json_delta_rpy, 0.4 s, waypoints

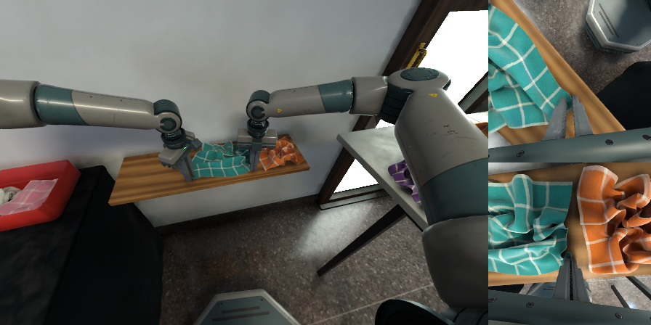R 598 -92 14, 1 3 -100, -12 -99 -3, 2. L 575 153 13, 4 -1 -100, -90 44 -4, 13. Base. Head -6 46. Camera 134 -8 523, 69 -7 -72, -10 -100 0

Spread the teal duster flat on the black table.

{"right": {"position": {"x": -0.4, "y": -0.3, "z": -3.9}, "rotation": {"roll": -0.1, "pitch": 0.3, "yaw": 0.0}, "grip": 0.00}, "left": {"position": {"x": 7.7, "y": -2.7, "z": -2.8}, "rotation": {"roll": 0.1, "pitch": 0.3, "yaw": 0.0}, "grip": 0.05}}
